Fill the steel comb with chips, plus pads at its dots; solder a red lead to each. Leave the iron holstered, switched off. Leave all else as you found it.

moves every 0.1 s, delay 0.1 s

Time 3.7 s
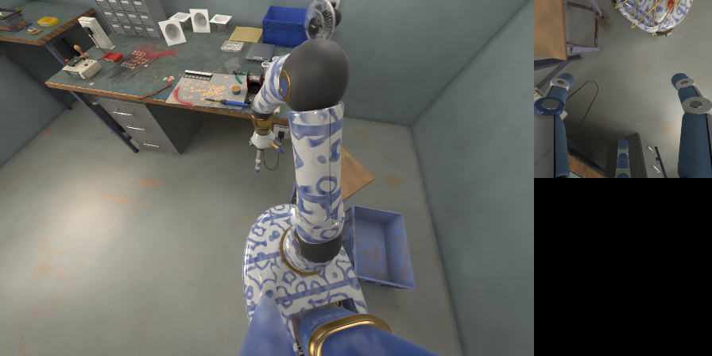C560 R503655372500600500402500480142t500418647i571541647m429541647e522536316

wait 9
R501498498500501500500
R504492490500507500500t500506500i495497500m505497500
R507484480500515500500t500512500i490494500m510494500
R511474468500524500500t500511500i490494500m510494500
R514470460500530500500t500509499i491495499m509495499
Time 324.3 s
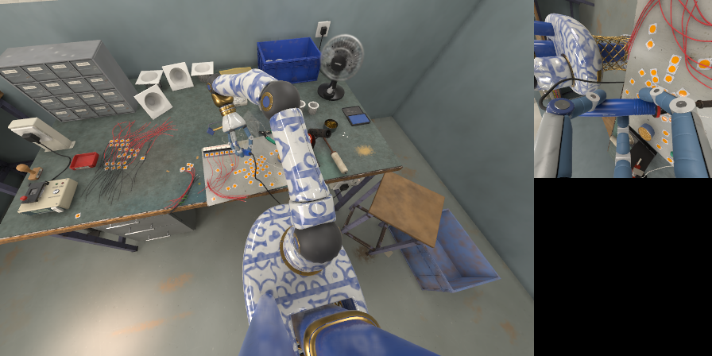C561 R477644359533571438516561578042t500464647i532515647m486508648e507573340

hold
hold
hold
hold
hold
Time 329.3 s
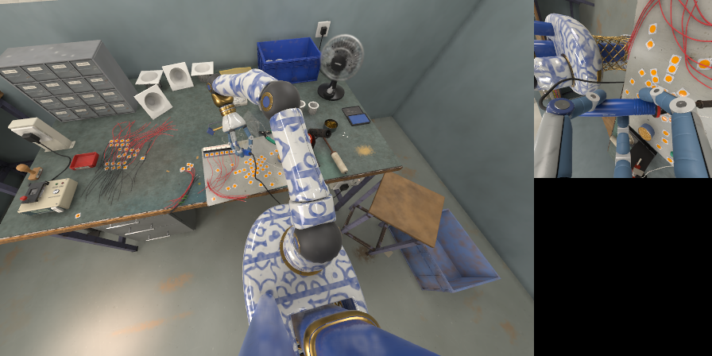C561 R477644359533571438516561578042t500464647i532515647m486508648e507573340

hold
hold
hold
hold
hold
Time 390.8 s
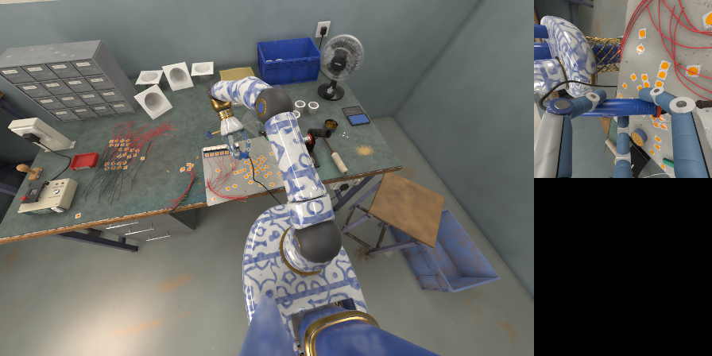C561 R474650360533571437516561577042t500464647i532515647m486508648e504578342

hold
R500500499
hold
hold
hold
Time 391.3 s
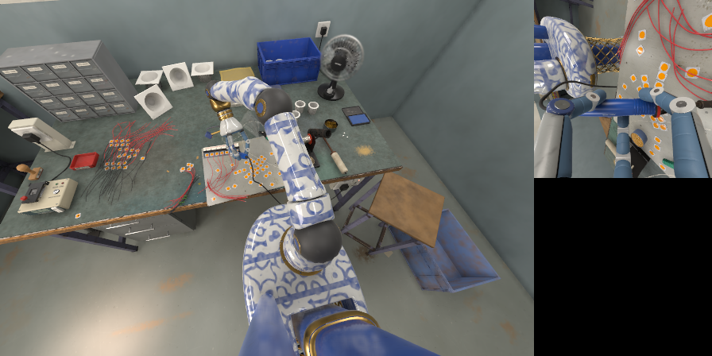C561 R473650360533571437516561578042t500464647i532515647m486508648e504578342

hold
hold
R501501500
R501502499
hold
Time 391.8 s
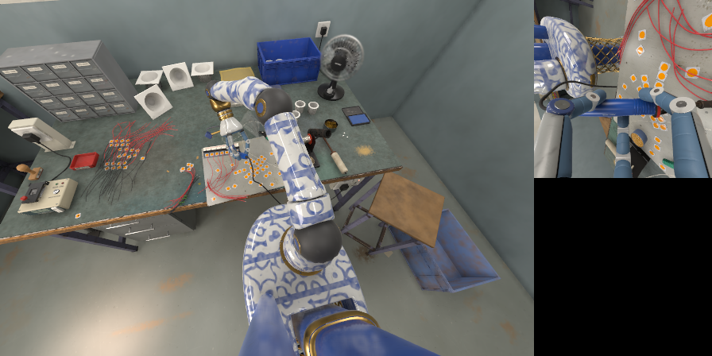C561 R473650360533571437516561578042t500464647i532515647m486508648e504578342

hold
hold
hold
hold
hold
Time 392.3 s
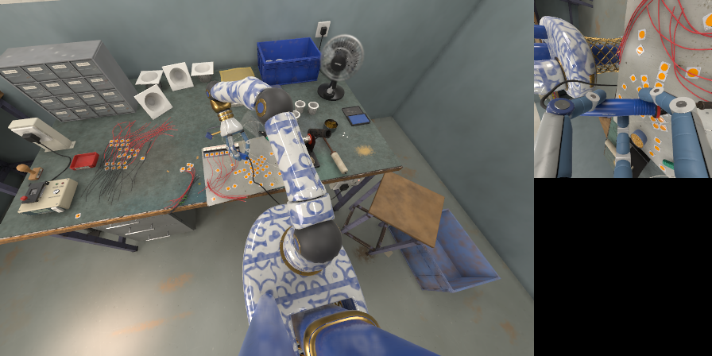C561 R473651360533571437516561578042t500464647i532515647m486508648e504578342

hold
hold
hold
hold
hold
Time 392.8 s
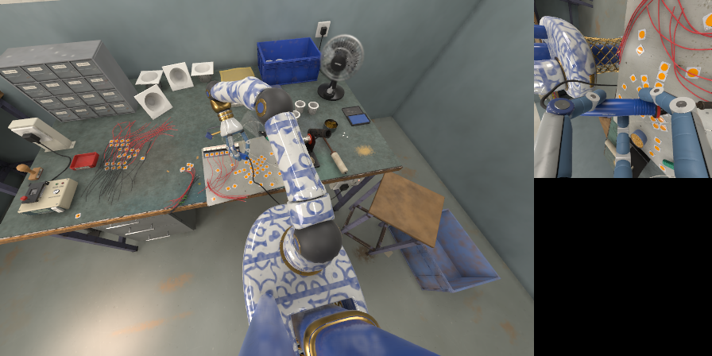C561 R473651360533571437516561578042t500464647i532515647m486508648e504578342

hold
hold
hold
hold
hold
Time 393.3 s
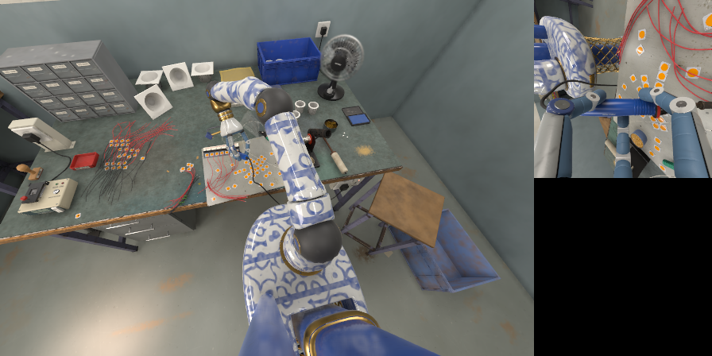C561 R473651360533571437516561578042t500464647i532515647m486508648e504578342

hold
hold
hold
hold
hold
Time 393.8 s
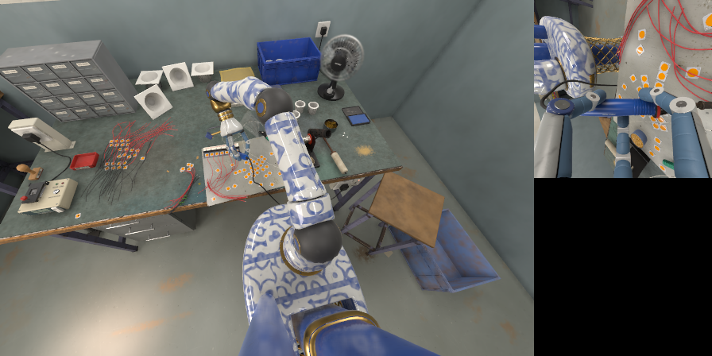C561 R473651360533571437516561578042t500464647i532515647m486508648e504578342

hold
hold
hold
hold
hold
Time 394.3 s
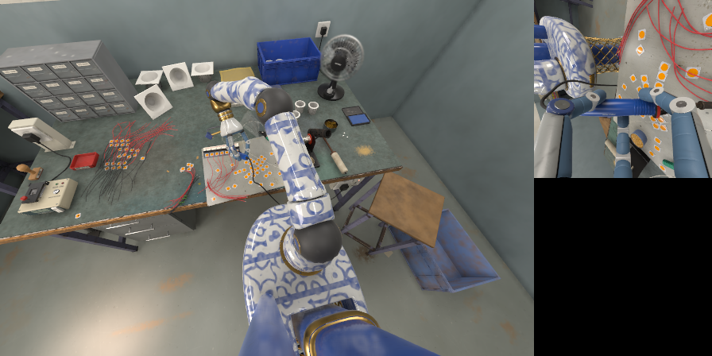C561 R473651360533571437516561578042t500464647i532515647m486508648e504578342

hold
hold
hold
hold
hold
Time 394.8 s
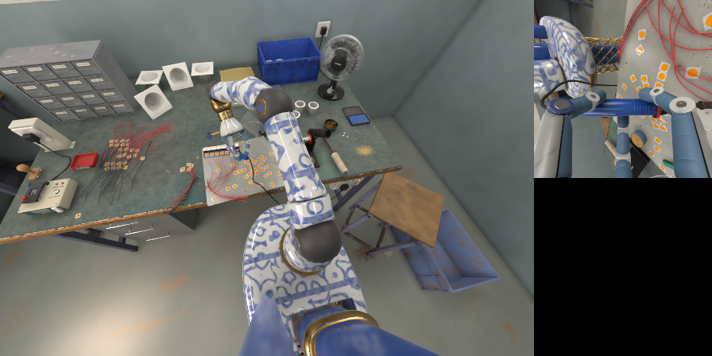C561 R473651360533571437516561578042t500464647i532515647m486508648e504578342

hold
hold
hold
hold
hold
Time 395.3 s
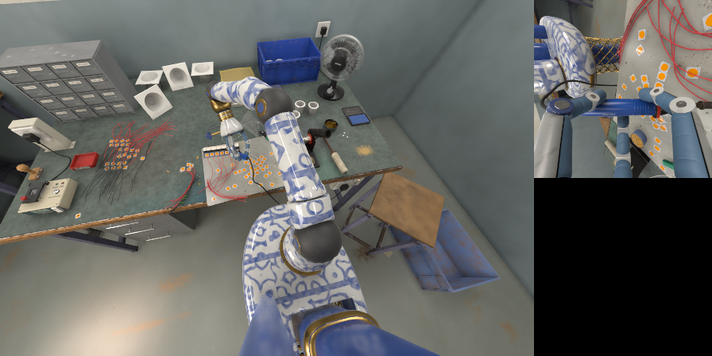C561 R473651360533571437516561578042t500464647i532515647m486508648e504578342

hold
hold
hold
hold
hold
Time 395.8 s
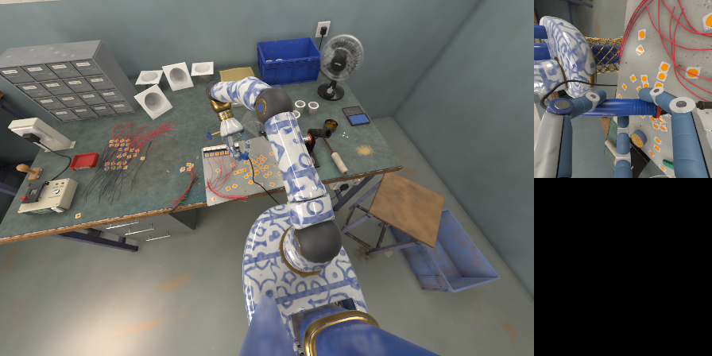C561 R473651360533571437516561578042t500464647i532515647m486508648e504578342

hold
hold
hold
hold
hold
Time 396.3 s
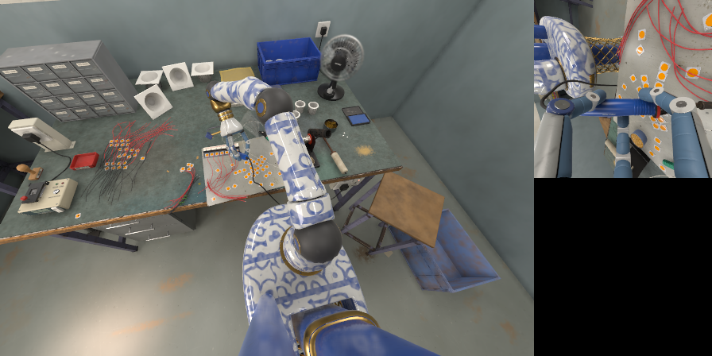C561 R473651360533571437516561578042t500464647i532515647m486508648e504578342

R500497501
R500495501
R500494500
R501494500
R503496500
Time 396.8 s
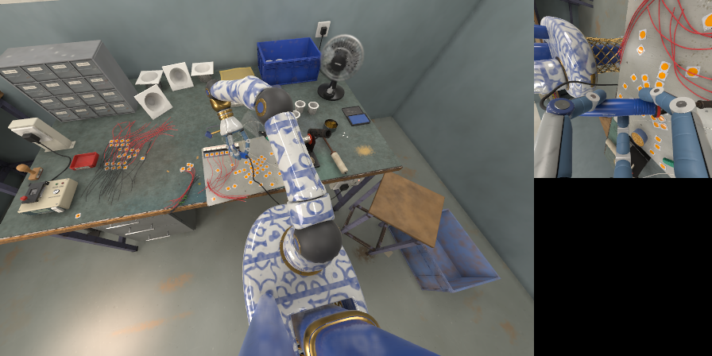C561 R473649360533571437516561578042t500464647i532515647m486508648e504578342

R504498500
hold
R501500500
hold
hold
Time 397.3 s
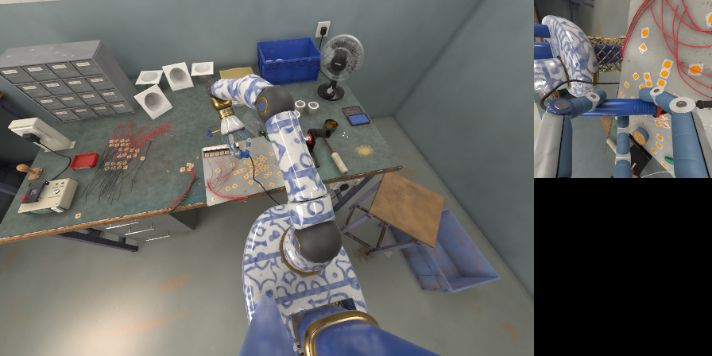C561 R475648360533571437516561578042t500464647i532515647m486508648e505577342

hold
R505499501
R509498502
R512499503e510498502
R511501502
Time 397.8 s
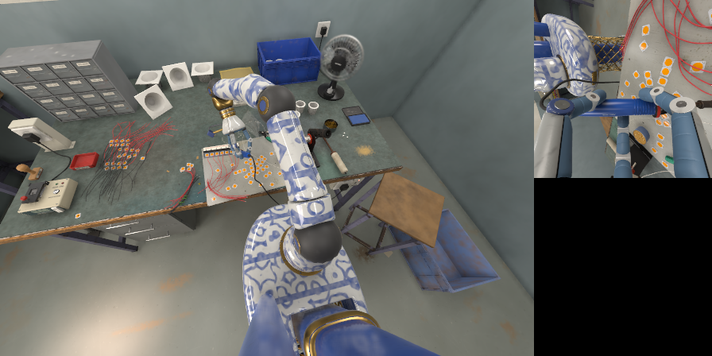C561 R476648360533571437516561577042t500464647i532515647m486508648e506576342

R507502501
hold
hold
hold
hold
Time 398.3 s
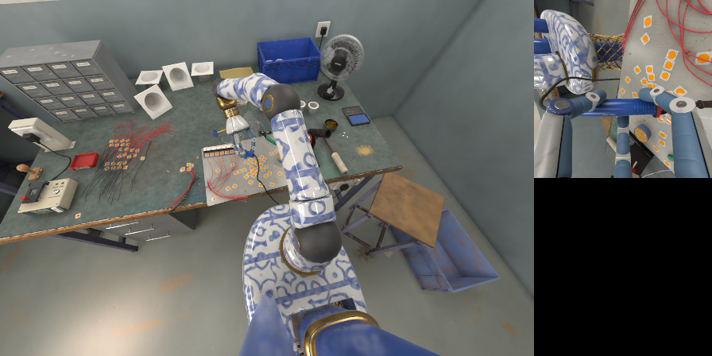C561 R479649361533571437516561577042t500464647i532515647m486508648e508576342

hold
hold
R499501501
R498502501
hold
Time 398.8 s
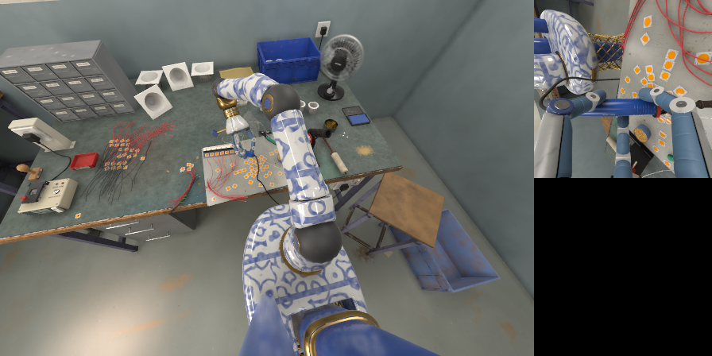C561 R479649361533571437516561577042t500464647i532515647m486508648e508576342

hold
hold
hold
hold
hold
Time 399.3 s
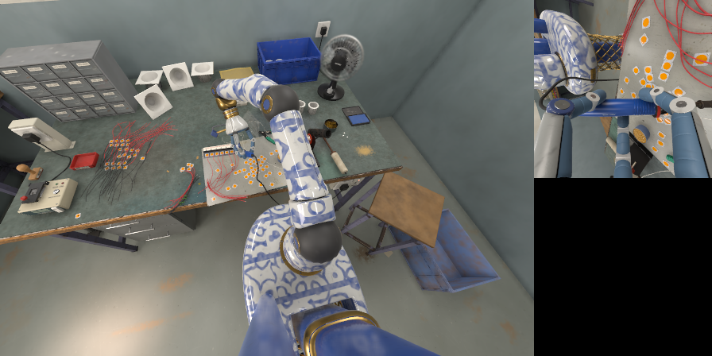C561 R479649361533571437516561577042t500464647i532515647m486508648e508577342

hold
R501500500
R501501500
R501501500
R500501499
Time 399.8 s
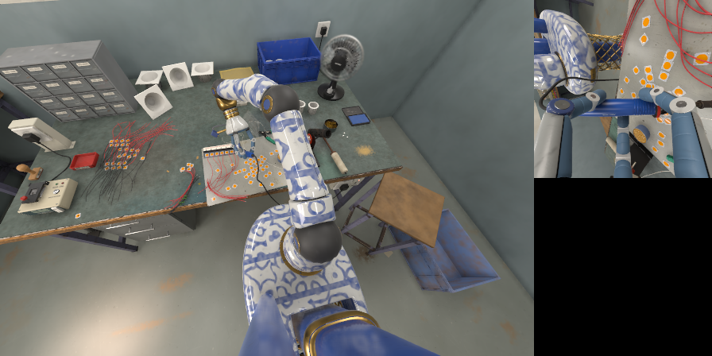C561 R479650361533571437516561577042t500464647i532515647m486508648e508577342

R500501499
hold
hold
hold
hold
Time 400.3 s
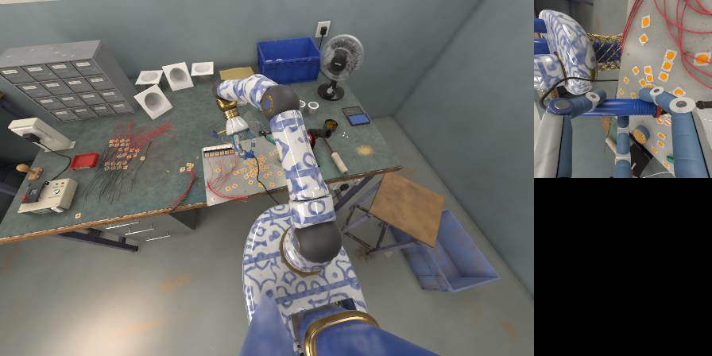C561 R479650361533571437516561578042t500464647i532515647m486508648e508577342

hold
hold
hold
hold
hold
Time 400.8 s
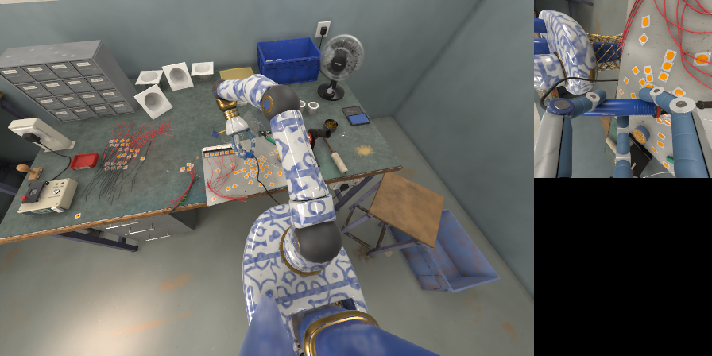C561 R479650361533571437516561578042t500464647i532515647m486508648e508577342

hold
hold
hold
hold
hold
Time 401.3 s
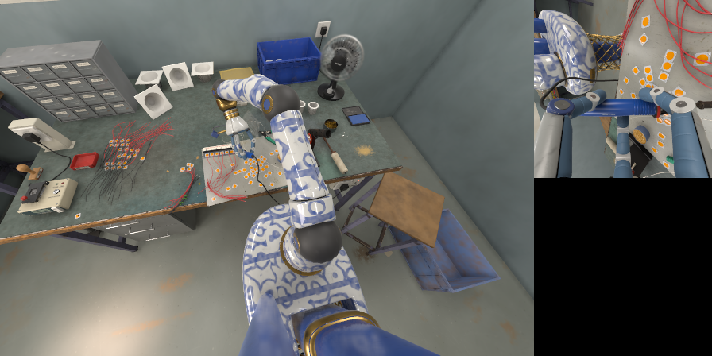C561 R479650361533571437516561578042t500464647i532515647m486508648e508577342

hold
hold
hold
hold
hold
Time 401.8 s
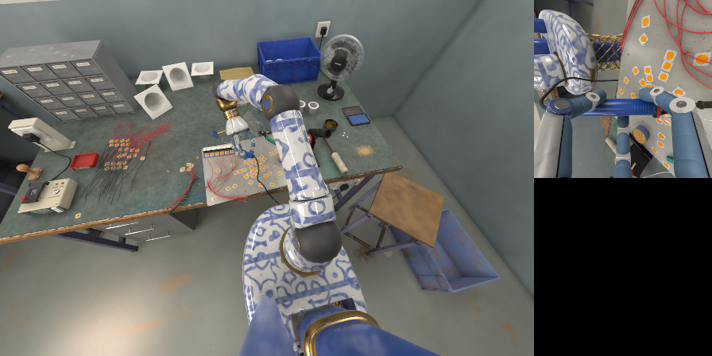C561 R479650361533571437516561578042t500464647i532515647m486508648e508577342

hold
hold
hold
hold
hold
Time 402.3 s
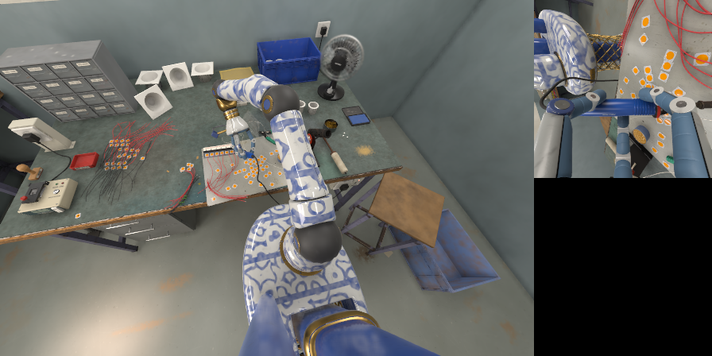C561 R479650361533571437516561578042t500464647i532515647m486508648e508577342

hold
hold
hold
hold
hold
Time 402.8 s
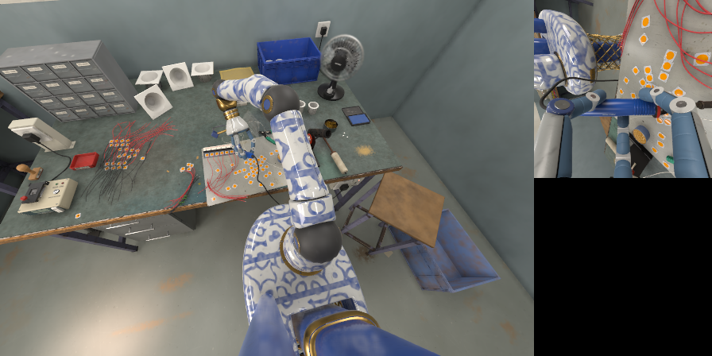C561 R479650361533571437516561578042t500464647i532515647m486508648e508577342

hold
hold
hold
hold
hold
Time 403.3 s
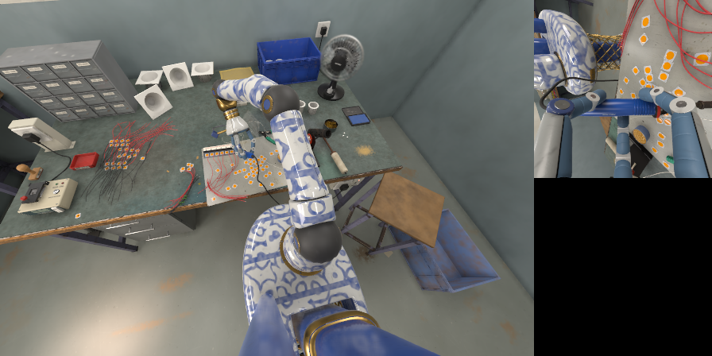C561 R479650361533571437516561578042t500464647i532515647m486508648e508577342

hold
hold
hold
hold
hold
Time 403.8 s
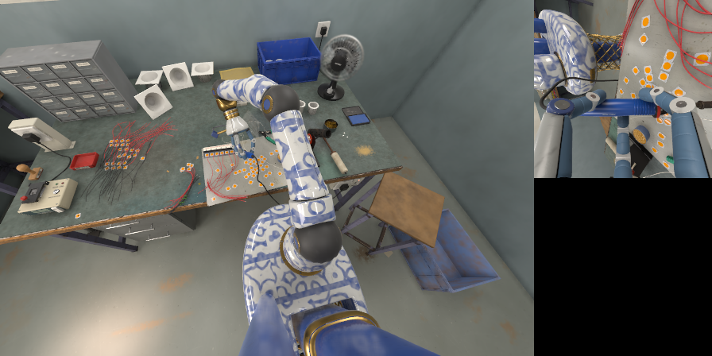C561 R479650361533571437516561578042t500464647i532515647m486508648e508577342

hold
hold
hold
hold
hold
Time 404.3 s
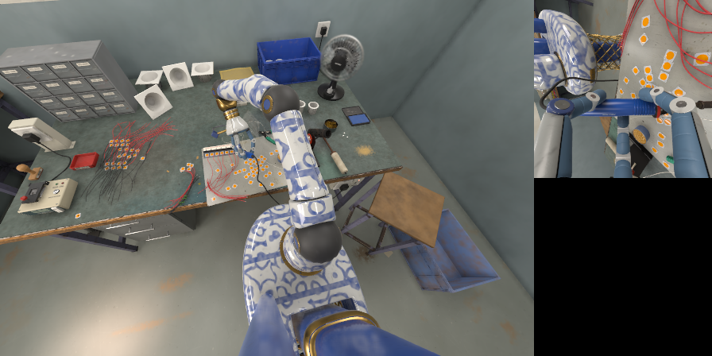C561 R479650361533571437516561578042t500464647i532515647m486508648e508577342

R500499501
R500497501
R500495501
R500494500
R503496500
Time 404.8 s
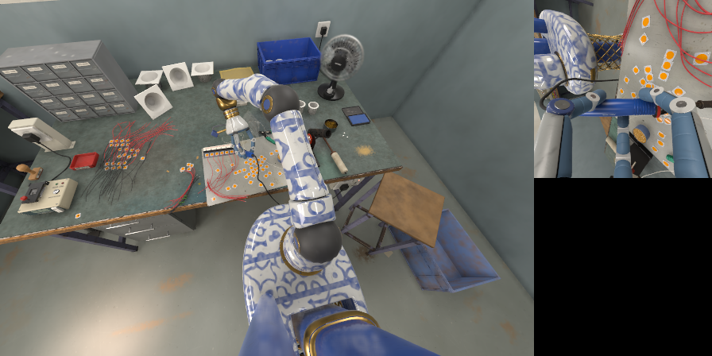C561 R479649361533571437516561578042t500464647i532515647m486508648e508577342

R505498499
hold
R501500500
hold
hold
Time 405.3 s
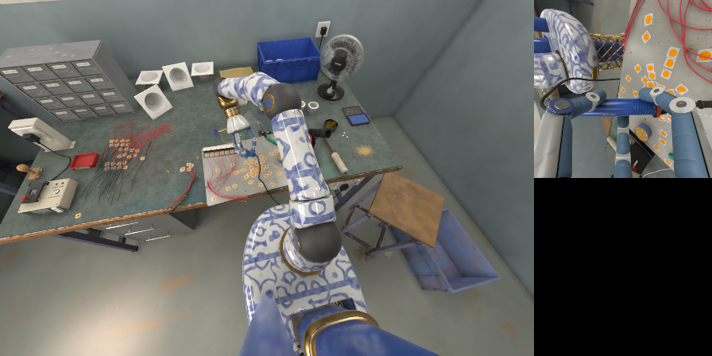C561 R480648361533571437516561578042t500464647i532515647m486508648e509576342

hold
hold
hold
R491499498
R482499496
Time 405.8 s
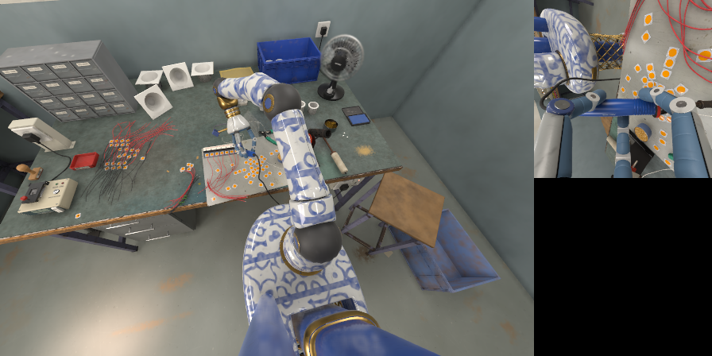C561 R480648361533571437516561577042t500464647i532515647m486508648e509576342

R478500495
R480500495
R488500497
R495500499
hold
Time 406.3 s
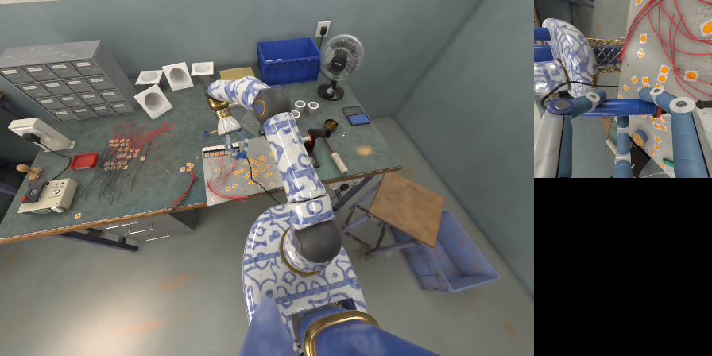C561 R471648359533571437516561578042t500464647i532515647m486508648e503578342

hold
hold
hold
hold
R497499500
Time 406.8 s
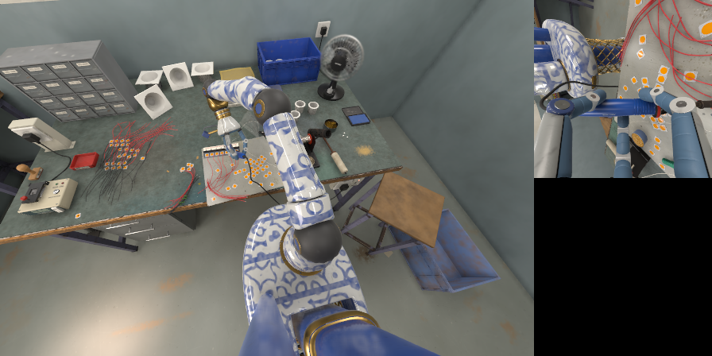C561 R471649359533571437516561577042t500464647i532515647m486508648e503579342

R494499499
R492501499
R493502499
R496502499
hold
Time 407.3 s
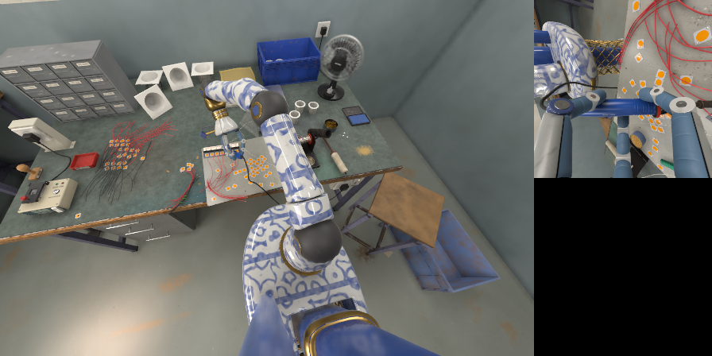C561 R468649359533571437516561578042t500464647i532515647m486508648e501580342

R500500500
hold
hold
hold
hold
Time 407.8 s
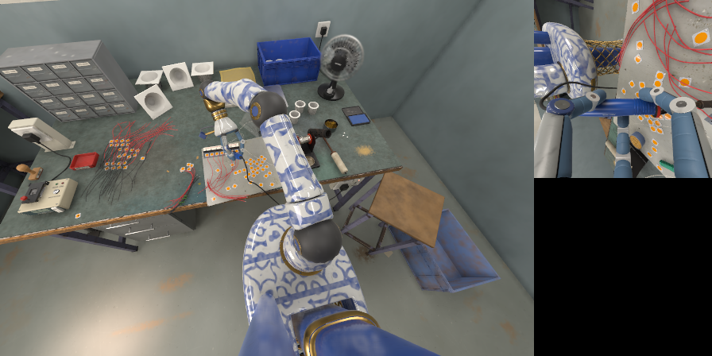C561 R468649359533571437516561577042t500464647i532515647m486508648e500581342

hold
hold
R500501500
R500502501
hold
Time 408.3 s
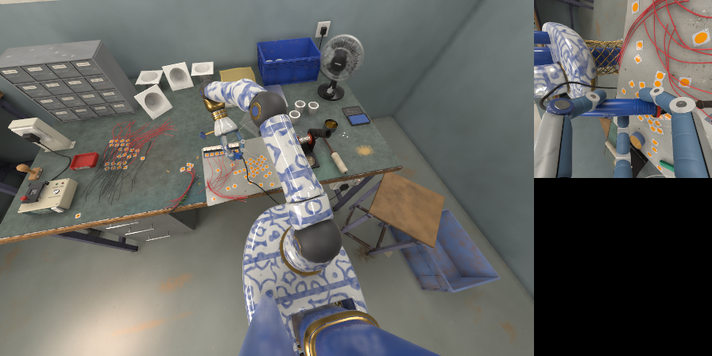C561 R468649359533571437516561578042t500464647i532515647m486508648e500581342

R499500500
R499500500
hold
R500500500
hold
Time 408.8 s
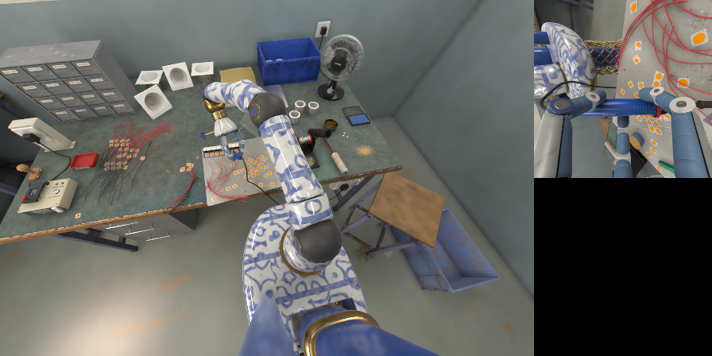C561 R468650359533571437516561578042t500464647i532515647m486508648e500581342

hold
hold
hold
hold
hold
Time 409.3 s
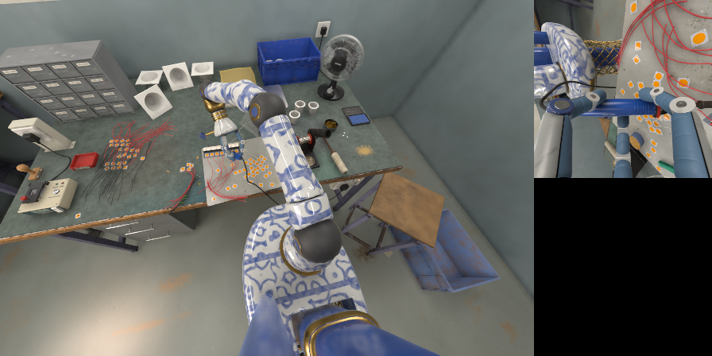C561 R468650359533571437516561578042t500464647i532515647m486508648e500581342

hold
hold
hold
hold
hold
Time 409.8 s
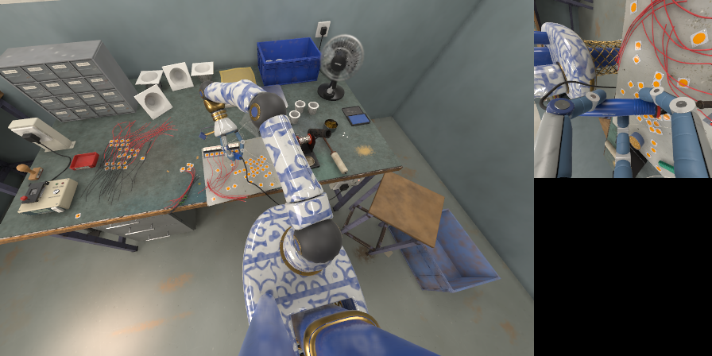C561 R468650359533571437516561578042t500464647i532515647m486508648e500581342

hold
hold
hold
hold
hold
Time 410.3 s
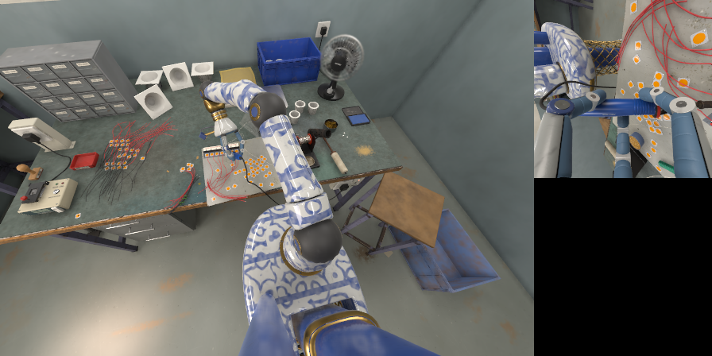C561 R468650359533571437516561578042t500464647i532515647m486508648e500581342

hold
hold
hold
hold
hold
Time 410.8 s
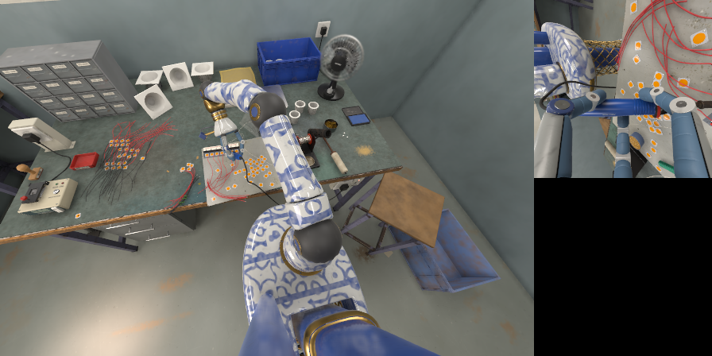C561 R468650359533571437516561578042t500464647i532515647m486508648e500581342

hold
hold
hold
hold
hold
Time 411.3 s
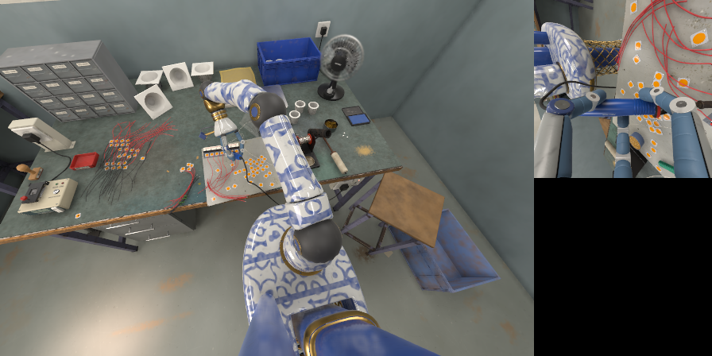C561 R468650359533571437516561578042t500464647i532515647m486508648e500581342

hold
hold
hold
hold
hold
